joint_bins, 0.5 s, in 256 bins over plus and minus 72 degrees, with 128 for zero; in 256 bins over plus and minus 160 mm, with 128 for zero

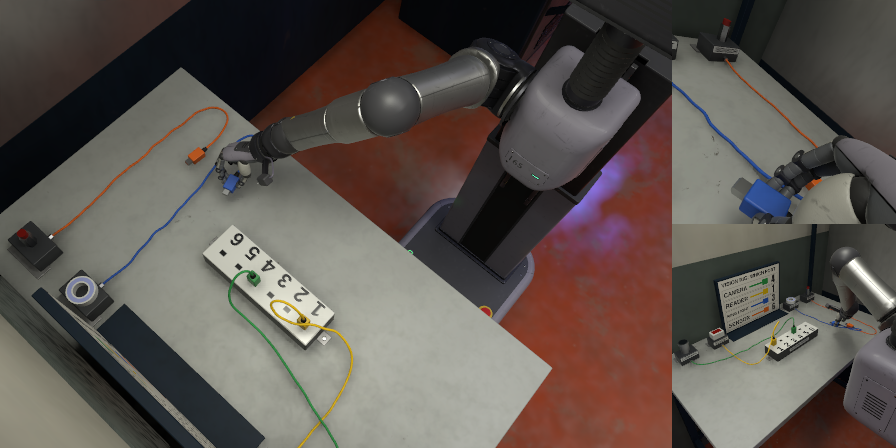R joints 120 6 -39 108 -18 22 85, 459 -462 84, 33 5 -94, 27 -96 4, 17, tips 13 23 104, 19 53 105, 5 53 105, -8 34 50. Torso joints 803. Base. Camera 812 52 1281, -33 -22 -92, -66 75 6

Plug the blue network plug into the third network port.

147 134 127 117 56 150 100 7 128 128 128 128 128 128 128 128 128 128 129 127 128 128 128 128
